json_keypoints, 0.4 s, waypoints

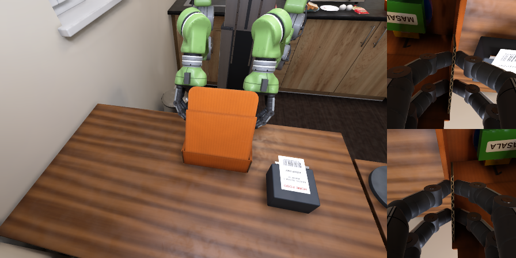R 656 -68 169, 48 7 -87, -9 100 3, 0, tips 19 -5 146, 18 8 146, -18 8 147, -18 -6 146. L 628 132 169, 46 7 -89, -20 98 -3, 0, tips 19 8 146, 18 -5 145, -18 -7 146, -18 6 146. Base. Camera 1044 100 597, -60 -24 -76, -33 94 -4
{"right": {"points": [598.0, -76.2, 274.2, 656.8, -78.3, 169.2, 655.1, -58.3, 169.7], "thumb": [18.7, -4.9, 146.2], "index": [18.4, 7.9, 145.8], "middle": [-18.4, 7.5, 146.7], "ring": [-18.4, -5.5, 146.1]}, "left": {"points": [573.0, 123.9, 275.8, 625.6, 141.7, 169.0, 629.6, 122.1, 169.6], "thumb": [18.6, 8.1, 146.4], "index": [18.4, -4.9, 144.9], "middle": [-18.4, -7.5, 146.1], "ring": [-18.4, 5.8, 145.5]}, "base": [0.0, 0.0, 0.000]}

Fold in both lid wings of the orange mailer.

{"right": {"points": [533.9, -84.2, 201.2, 629.0, -81.2, 127.5, 627.2, -61.3, 128.7], "thumb": [18.0, 12.3, 136.8], "index": [18.4, -13.4, 134.5], "middle": [-18.4, -18.4, 131.7], "ring": [-18.4, 16.0, 133.5]}, "left": {"points": [507.4, 113.8, 206.8, 597.1, 137.1, 129.9, 600.9, 117.5, 131.0], "thumb": [18.4, -10.3, 136.6], "index": [18.4, 15.7, 133.0], "middle": [-18.4, 15.6, 133.2], "ring": [-18.4, -14.7, 133.7]}, "base": [0.0, -0.1, 0.000]}
